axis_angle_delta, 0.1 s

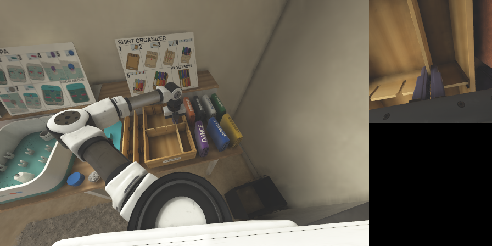R 702 18 73, 0 0 -100, 17 -98 0, 4. Base. Camera 246 -5 639, 62 -4 -78, -7 -100 0

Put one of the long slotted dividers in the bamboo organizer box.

position: 0.0 0.0 0.0; gripper: 1.6
base: 0.0 0.0 0.0
